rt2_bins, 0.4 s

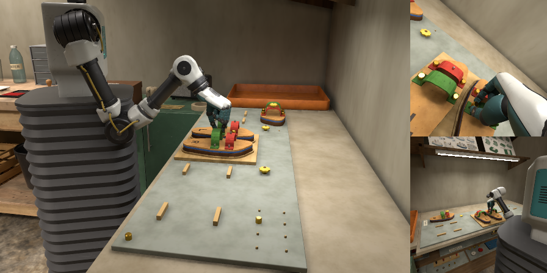R 442 -245 90, 0 0 -100, 94 -35 0, 1, tips 17 35 124, 16 57 126, 7 45 63, -10 43 56, -22 42 51. Base. Camera 227 -1283 429, 15 93 -33, 99 -16 -1

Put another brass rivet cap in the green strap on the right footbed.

0 128 128 118 129 128 130 255 128 128 128 128 128 128 128 128 128 128 128 128 128 128 128 128 128 128
